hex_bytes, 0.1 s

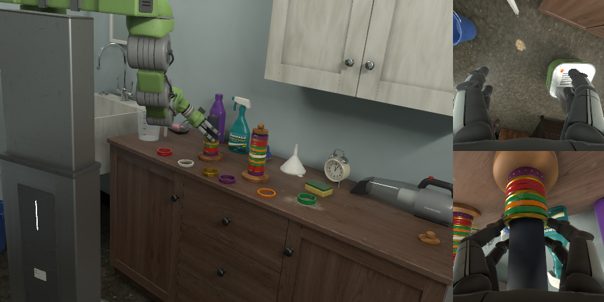R -12 531 1839, 74 64 19, -25 0 97, 65, tips 18 -44 147, 18 37 147, -18 33 147, -18 -32 146. L -727 588 1770, 0 100 0, 92 0 -39, 126, tips 18 74 147, 18 -74 147, -18 -74 147, -18 74 147. Base. Camera 646, 3 31 95, 100 -9 0

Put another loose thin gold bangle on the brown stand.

80D8068038008008007B58007E68008008187FF800811800800800800800800800800800800000800800800800800800800800800800800800800800800
